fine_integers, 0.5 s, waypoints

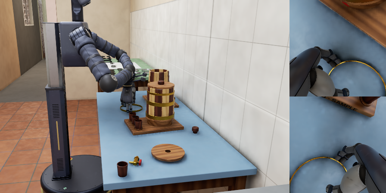R 362 -145 34, 15 53 -83, -22 -81 -55, 59, tips 15 11 124, 24 85 125, 6 85 125, -10 40 66, -21 39 60. L 389 -43 35, -13 -53 -84, -21 -81 55, 59, tips 15 -11 124, 24 -85 125, 6 -85 125, -10 -40 66, -21 -39 60. Base. Camera 121 -1743 559, 20 94 -27, 98 -20 2
36151,-14464,3429,-25378,3380,-1099,5907,1536,1119,12441,2391,8505,12508,617,8546,12544,-983,4042,6558,-2097,3911,5955,38905,-4294,3519,25413,-3236,-883,5907,1460,-1121,12425,2400,-8511,12509,650,-8546,12533,-982,-4045,6610,-2141,-3907,5965,0,0,0

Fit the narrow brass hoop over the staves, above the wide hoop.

36264,-14106,4689,-25259,3348,-1107,4412,1538,1109,12440,2300,7894,12570,619,7818,12450,-990,4038,6563,-2135,3911,5893,38819,-4658,4764,25300,-3259,-918,4390,1465,-1129,12427,2300,-7769,12530,594,-7812,12440,-985,-4052,6566,-2114,-3910,5972,0,0,-2
